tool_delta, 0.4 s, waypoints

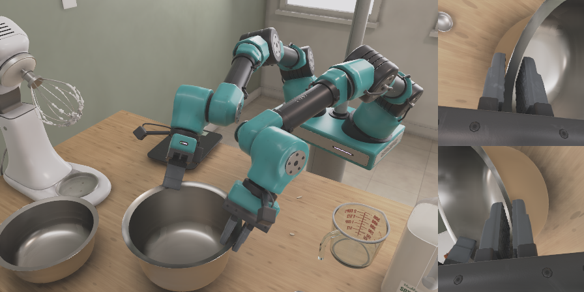R -103 503 616, -23 70 -67, -19 65 74, 8. L 26 521 470, -48 78 -39, -87 -38 30, 15. Camera 641, 0 55 84, 100 0 0

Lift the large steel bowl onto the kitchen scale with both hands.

R534574386503494492492 L398568414505504494485
